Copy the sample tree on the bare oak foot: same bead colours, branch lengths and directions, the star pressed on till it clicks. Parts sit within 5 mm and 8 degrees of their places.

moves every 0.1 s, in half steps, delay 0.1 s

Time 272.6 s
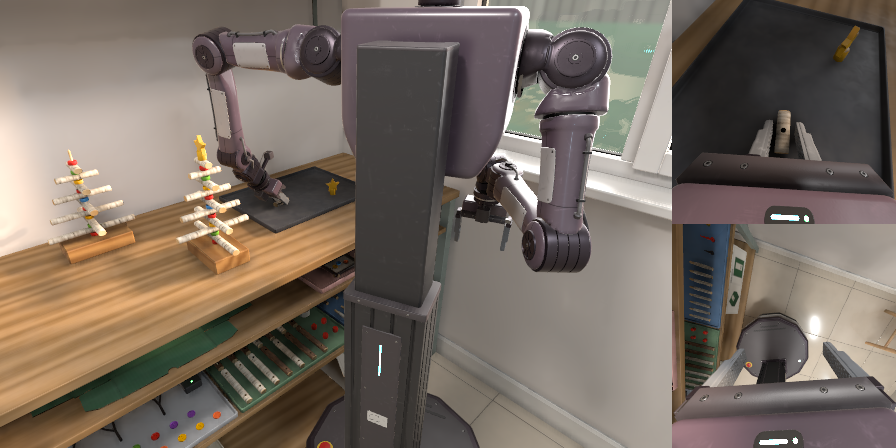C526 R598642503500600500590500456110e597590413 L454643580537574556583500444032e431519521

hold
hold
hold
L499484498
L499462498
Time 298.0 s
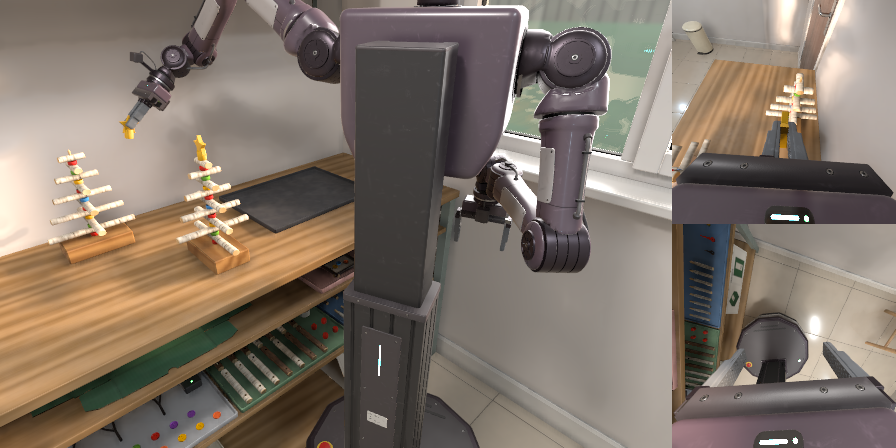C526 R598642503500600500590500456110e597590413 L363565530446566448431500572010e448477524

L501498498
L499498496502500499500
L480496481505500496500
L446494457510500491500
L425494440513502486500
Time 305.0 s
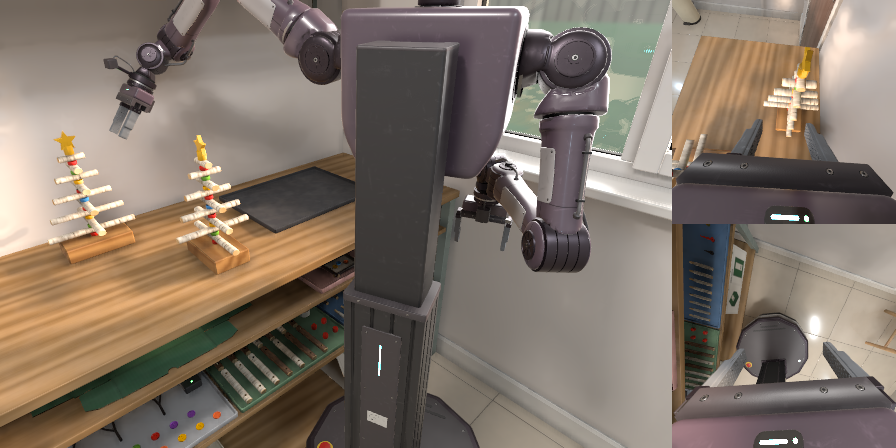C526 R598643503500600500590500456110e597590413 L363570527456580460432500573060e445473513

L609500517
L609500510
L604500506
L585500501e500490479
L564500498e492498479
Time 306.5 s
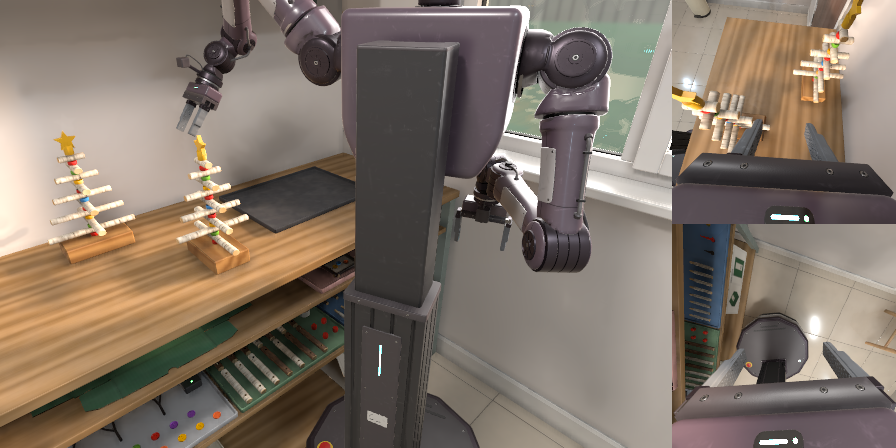C526 R598642503500600500590500456110e597590413 L400570531457581460432500573060e449465506

hold
hold
hold
hold
hold
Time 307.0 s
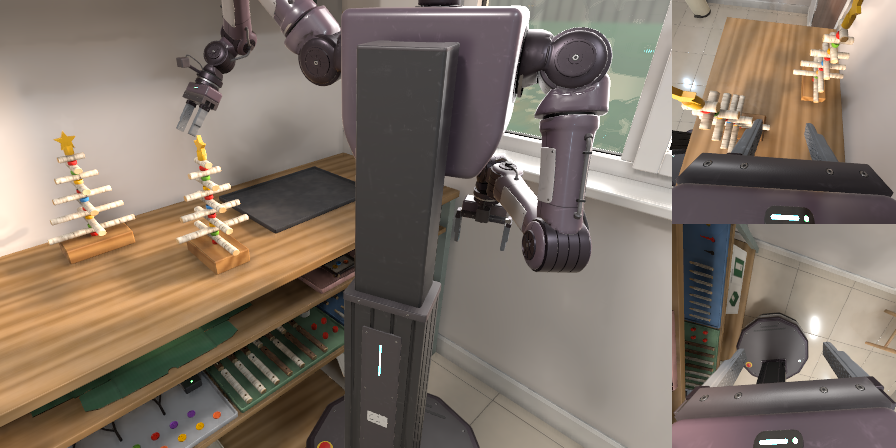C526 R598642503500600500590500456110e597590413 L400570531457581460432500573060e449465506

done
